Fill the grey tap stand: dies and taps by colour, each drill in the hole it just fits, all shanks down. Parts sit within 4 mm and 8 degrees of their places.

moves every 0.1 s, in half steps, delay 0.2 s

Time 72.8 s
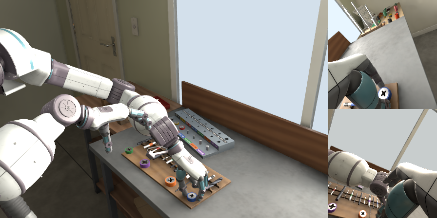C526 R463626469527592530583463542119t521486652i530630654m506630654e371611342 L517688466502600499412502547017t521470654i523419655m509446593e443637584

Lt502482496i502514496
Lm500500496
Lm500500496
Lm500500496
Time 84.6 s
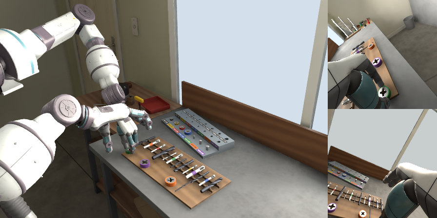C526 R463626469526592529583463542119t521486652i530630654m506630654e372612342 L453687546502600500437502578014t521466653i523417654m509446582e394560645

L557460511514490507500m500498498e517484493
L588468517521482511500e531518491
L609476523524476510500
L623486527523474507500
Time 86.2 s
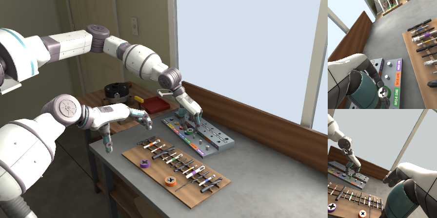C526 R463626469526592529583463542119t521486652i530630654m506630654e371611343 L526678566500600503414499550015t521466653i523417654m509444578e413586636

L504508502499500497500
hold
hold
L500500500
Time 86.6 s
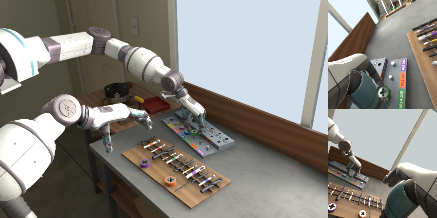C526 R463626469526592530583463542119t521486652i530630654m506630654e371611343 L528680566502600501413502550015t521466653i523417654m509444578e414587636

hold
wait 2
L500502500499500502500
hold
L498504499499500502500
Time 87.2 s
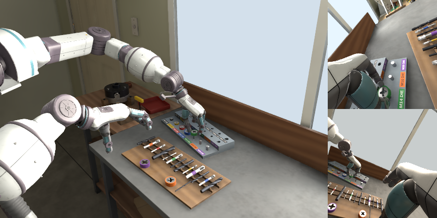C526 R463626469526592530583463542119t521486652i530630654m506630654e371611343 L528680567502600501413502550015t521466653i523417654m509444578e414587636

hold
L498504499499500502500
L500504500
L500506500
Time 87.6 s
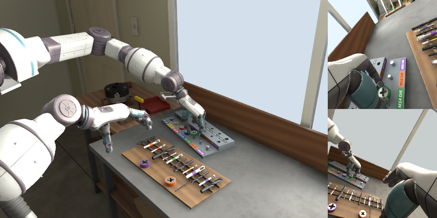C526 R463626469526592530583463542119t521486652i530630654m506630654e371611343 L528681566501600500413501550015t521466653i523417654m509444578e414587636

L499506502
L500506500
L500508500
L500510500
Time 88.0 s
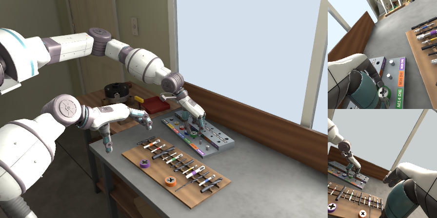C526 R463626469526592530583463542119t521486652i530630654m506630654e371611343 L528682566501600500413501550015t521466653i523417654m509444578e414588636

L500510500
L500510500
L500510500
L500510500
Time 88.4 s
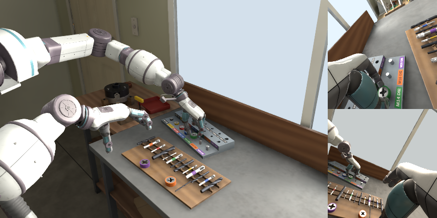C526 R463626469526592530583463542119t521486652i530630654m506630654e371611343 L528684566501600500413501550015t521466653i523417654m509444578e414589635

L500508500
hold
hold
hold
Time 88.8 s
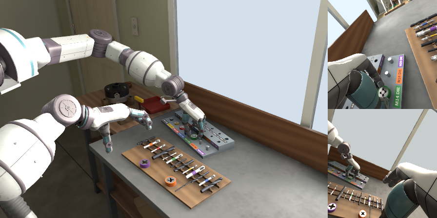C526 R463626469526592530583463542119t521486652i530630654m506630654e371611343 L528686567501600500413501550015t521466653i523417654m509444578e415590635

Lt501493499i501507499
Lt499500500i500501500
Lt500501500i500499500
hold
Lt500501500i500499500
Li500499500
